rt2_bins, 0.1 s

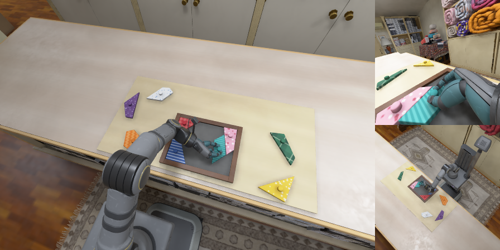R 490 -200 934, 46 -71 -54, -84 -55 1, 6, tips 14 26 104, 13 52 105, 6 37 54. Base. Camera 214 -198 1642, 44 20 -88, 29 -96 -7

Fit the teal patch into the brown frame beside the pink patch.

0 128 128 129 126 128 126 255 128 128 128 128 128 128 128 128 128 128 128 128
